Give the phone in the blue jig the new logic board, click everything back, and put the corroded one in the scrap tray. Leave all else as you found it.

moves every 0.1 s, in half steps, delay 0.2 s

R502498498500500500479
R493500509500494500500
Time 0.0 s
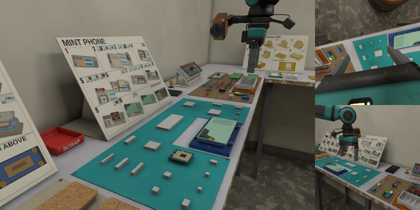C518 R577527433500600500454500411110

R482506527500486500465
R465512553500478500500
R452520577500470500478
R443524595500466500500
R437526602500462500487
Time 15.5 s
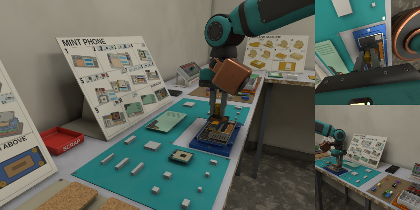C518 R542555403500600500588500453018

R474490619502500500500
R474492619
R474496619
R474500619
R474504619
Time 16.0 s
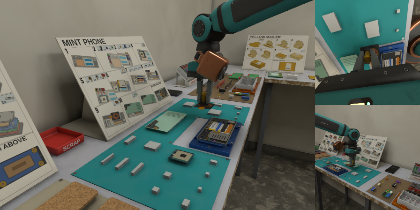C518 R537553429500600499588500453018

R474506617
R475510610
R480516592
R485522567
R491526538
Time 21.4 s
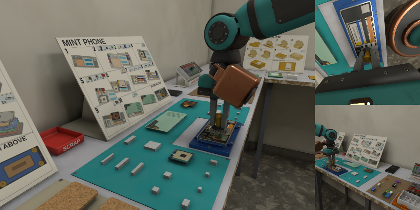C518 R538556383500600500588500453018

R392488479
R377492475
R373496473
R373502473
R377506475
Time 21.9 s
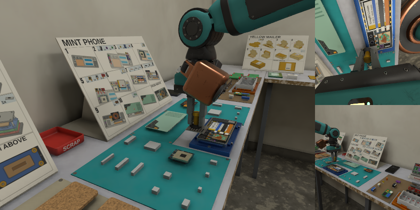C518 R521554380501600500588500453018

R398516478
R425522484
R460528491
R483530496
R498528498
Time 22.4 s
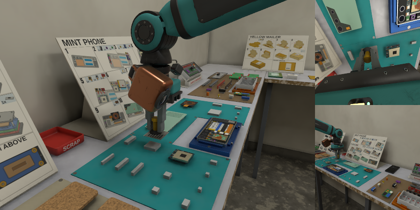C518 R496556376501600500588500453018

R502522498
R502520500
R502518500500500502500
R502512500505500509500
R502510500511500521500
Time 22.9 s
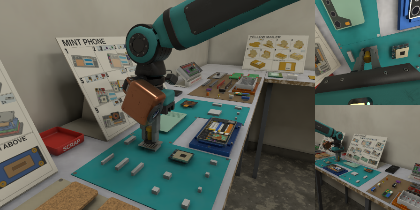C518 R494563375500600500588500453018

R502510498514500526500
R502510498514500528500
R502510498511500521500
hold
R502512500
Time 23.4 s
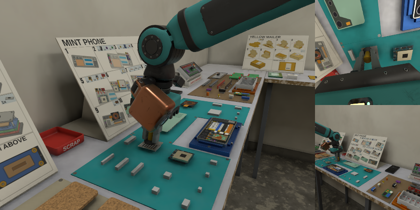C518 R494562375484598508587518454018

hold
hold
R502500500
R504486501
R519464509500500498500
R539446521497500496500
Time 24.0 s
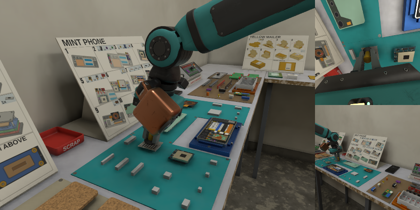C518 R494562375482598510587521454018

R566450537497500492500
R584468551495500491500
R597482559497500490500
R601488561497500490500
R603492560496500488500
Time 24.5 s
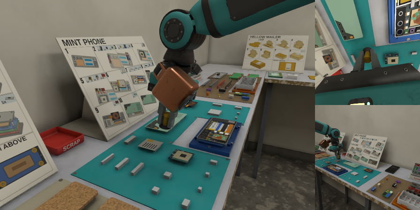C518 R505554382485599507587516454018

R603496560496500488500
R601502561496500488500
R602504563496502488500
R601508561494502489500
R597510559494502489500
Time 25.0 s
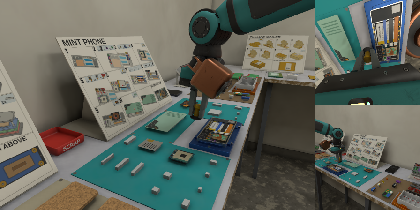C518 R530553397493600503589508454018

R581518547496500488500
R560526536499500490500
R535526519
R517522508
R506516499
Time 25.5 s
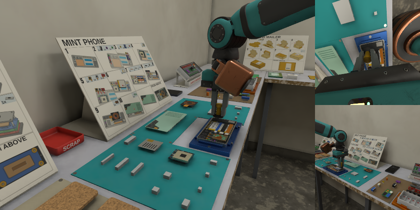C518 R546558407500600500589500454018

R502512498500500500500
R500508498
hold
hold
R500482498
R500464498
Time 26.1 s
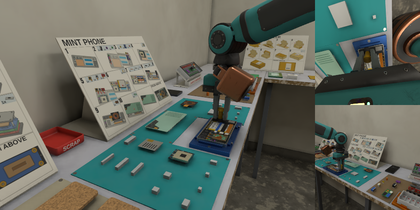C518 R547560407500600501589500454018

R500462500
R502476498
hold
hold
hold
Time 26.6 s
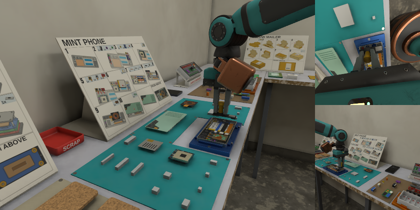C518 R547555407500600500589500454018

R502496518
R502496540
R502494570
R503494593
R504498604
R504502604
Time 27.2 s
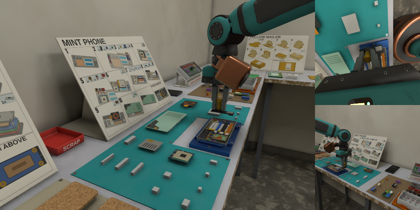C518 R547554417500600500589500454018

R504510584
R503518562
R503526534
R500528512
R500526500
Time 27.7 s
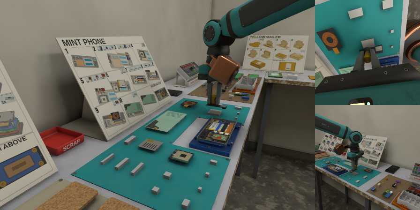C518 R548558435500600500589500454018

R500520498
R500518498
R500518498500500502500
R502512498506500511500
R502510498511500521500
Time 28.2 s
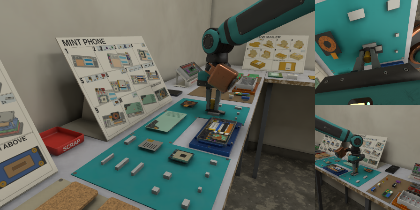C518 R547563435500600500589500454018

R504508497514500526500
R504510497514500528500
R504510497511500521500
hold
hold
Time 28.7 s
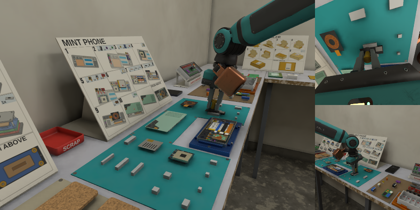C518 R548562435484598508587518454018

R502512498
hold
R502510498
R502500498
R501486496498504500500
R507466489496518499500
R511450480492536497500
R520456469487554494500
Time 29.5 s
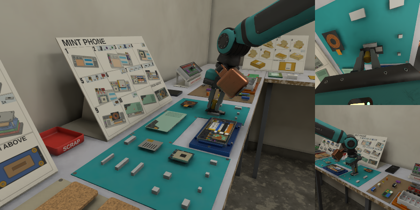C518 R548561435482598509586521453018

R525474460483566492500
R528488456483574492500
R528494454485578492500
R530498451488578489500
R528502454488576488500
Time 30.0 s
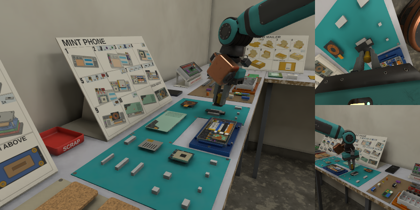C518 R552555428490599505557510418018

R523510462490568489500
R517518473493556491500
R510532484497536494500
R505542491
R503540495
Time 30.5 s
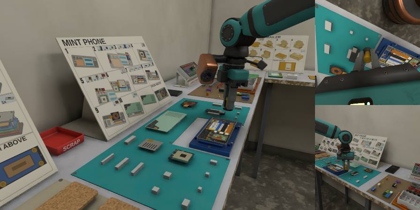C518 R557557420499600500509500400018

R502528498
R502516498
R500508498500500500500
hold
R500500498500500500515
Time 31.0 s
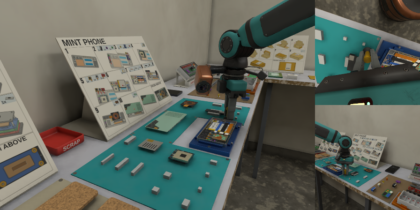C518 R557565419500600500505500400018

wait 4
R502496498
hold
hold
R500454498
R499418496500502500531
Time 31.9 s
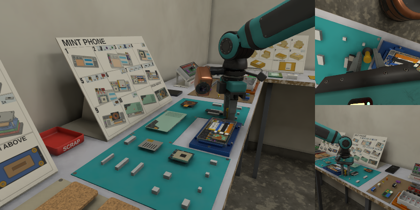C518 R557565419500600500504500400033

R494422489503508506500
R487458478505516509540
R477488463506522515525
R469494452507528519500
R464494446507530523500
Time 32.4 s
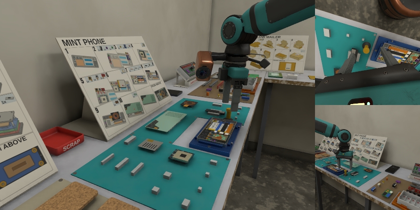C518 R556554417497600502498502400089

R462494445507532523500
R462496445505532523500
R462500445506530525500
R462502445504530526500
R464504446504530526500
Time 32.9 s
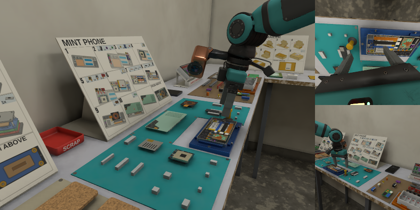C518 R548553406482598510474505403089

R472510455501526524500
R479516467501522520500
R489522481
R495522491501506506500
R500514498
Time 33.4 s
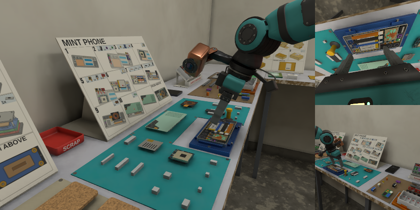C518 R541556397469594516456501410089

hold
hold
hold
R502506498
R502514498
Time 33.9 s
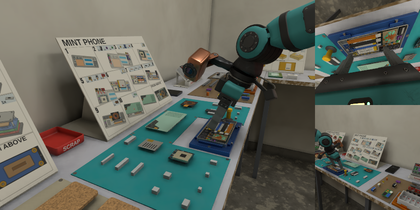C518 R540559396467593517454500411089

R502516498
R502512498
hold
hold
R502498500500500500496
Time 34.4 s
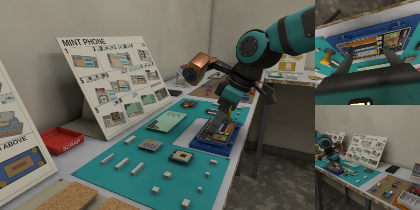C518 R540561396467593517454500411089

hold
R502498500500500500496
R502498498500500500496
hold
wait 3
R502484498
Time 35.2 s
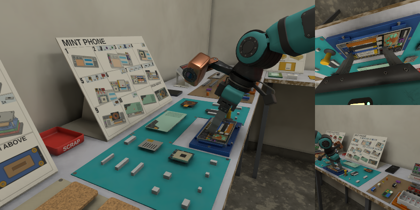C518 R540562396467593517453500412085

R502472498
R502472498
hold
hold
hold
R502498500
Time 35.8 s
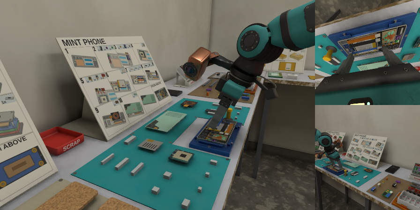C518 R540558396467593517453500412085

R498496498
R479494491
R453492482
R419494471
R396498462
R400508463500498502500
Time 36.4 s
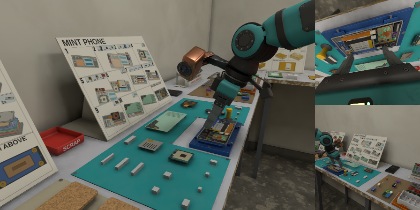C518 R533557394468593517453500412085

R423518470
R457526482
R483532492
R495528497
R500522500
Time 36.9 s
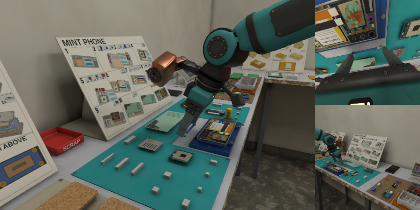C518 R518562388467593517454500411085

R502514500
R502508500
R502504498
R502500498500500500510
R502498498500500500505
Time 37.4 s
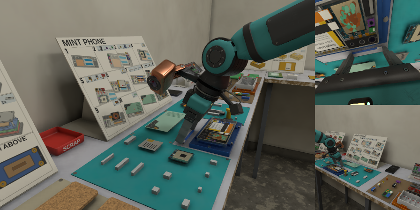C518 R518565388467593517454500411085

hold
hold
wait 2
R502482500
R504464499
R521454503500500498500
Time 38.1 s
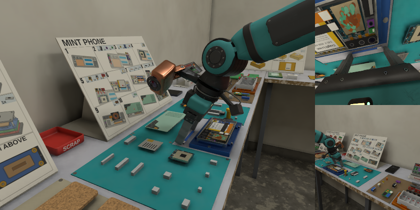C518 R518565388467593517454500411090

R541458506497500496500
R568468513495500493500
R589480516493500491500
R602494520491500491500
R602502520491500491500
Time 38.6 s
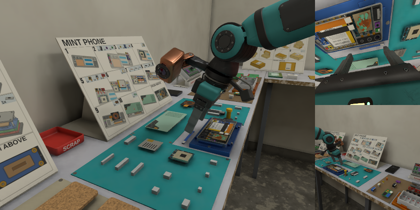C518 R528557390470594515454499411090

R587508516493500491500
R564512511495500491500
R537510505
R516504502497500496500
hold
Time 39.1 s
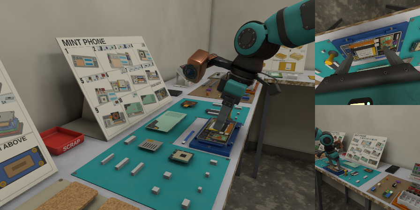C518 R545559394475596509454497411090

hold
R502498498
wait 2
R502506498
R502512498
R502512500
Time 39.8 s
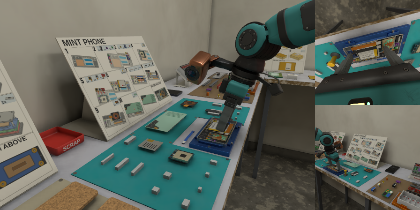C518 R545559393476597509454496411090

R502508500
hold
R500500498
R497498492
R494498487
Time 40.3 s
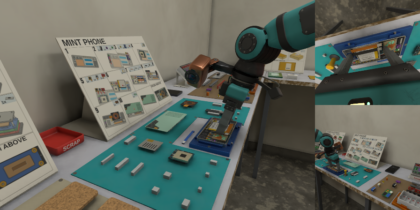C518 R545562393476597509454496411090

R496494486
R499492490
R499490494
hold
hold
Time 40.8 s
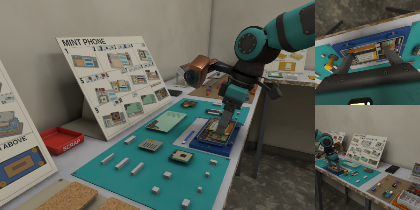C518 R545561392476597509454497411091

hold
R502498500
R505498505
R503500506499500496500
R499500506499500490500
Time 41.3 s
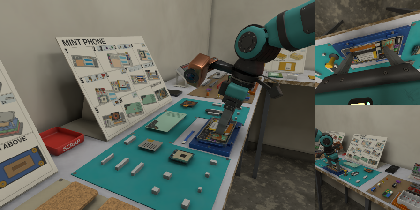C518 R545561393476597509454497411090

R498502502499500490500
R498504500
hold
hold
R502500500500500500497
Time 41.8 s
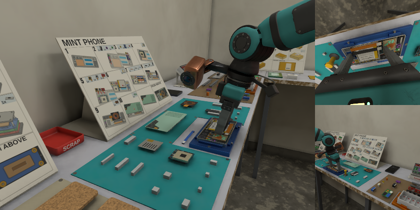C518 R545561394481598508454499411090

hold
R502500500500500500497
hold
R502500498502500500497
hold
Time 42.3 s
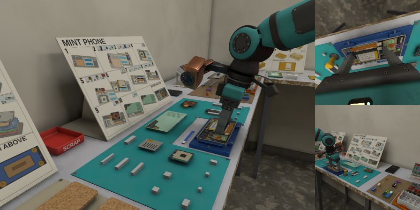C518 R545562394481598508454498411085

hold
hold
R502486500
R502474500
R502474498
hold
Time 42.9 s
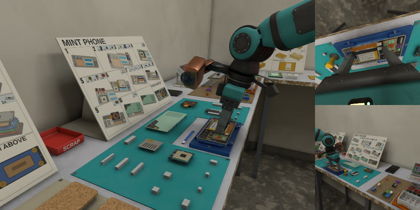C518 R545561394481598509454499411085

hold
hold
R489496512
R476494528
R456492547
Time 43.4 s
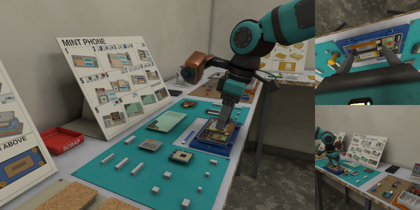C518 R545558394481598509454499411085

R443492558
R436496565
R438502565
R449512554
R463518539
